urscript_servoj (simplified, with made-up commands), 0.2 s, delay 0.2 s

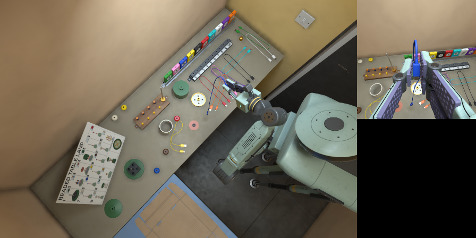R joints -67 108 13 114 -105 -102 138, 546 -4 526, 79 -33 -52, -39 -92 0, 12. Torso joints 607. Base. Camera 564 419 1440, 10 -21 -97, -87 -49 1
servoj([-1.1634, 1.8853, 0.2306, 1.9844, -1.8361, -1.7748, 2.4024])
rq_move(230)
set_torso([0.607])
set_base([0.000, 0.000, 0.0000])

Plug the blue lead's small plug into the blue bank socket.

servoj([-1.1626, 1.8840, 0.2305, 1.9840, -1.8366, -1.7743, 2.4033])
rq_move(240)
set_base([0.001, 0.000, 0.0013])
